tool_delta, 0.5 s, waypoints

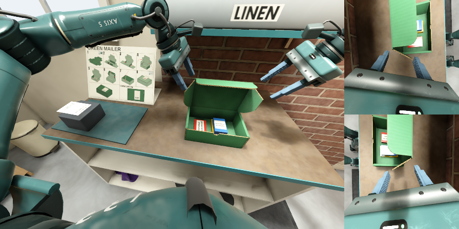R 324 184 341, -43 86 28, -3 -33 94, 66. L 56 185 397, 48 87 10, -42 32 -85, 66. Base. Head 10 42. Camera 406, 0 67 74, 100 0 0

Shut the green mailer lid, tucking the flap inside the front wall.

R494518498523497448501 L494483498477497552499 B500500500
